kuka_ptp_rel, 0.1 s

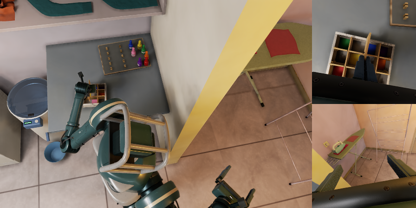R joints 23 67 41 142 -94 90 33, 353 -315 485, 91 24 -33, 24 -97 -5, 110. L joints -49 0 77 134 -136 84 16, 42 554 93, 19 40 -90, 90 -44 0, 3. Torso joints 482. Base. Camera -42 -220 1433, 27 33 -91, 85 -52 6

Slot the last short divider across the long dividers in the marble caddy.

L: PTP_REL {A1 0.04, A2 -0.16, A3 -0.15, A4 0.00, A5 -0.15, A6 -0.14, A7 -0.06}
L: GRIP(0.0)
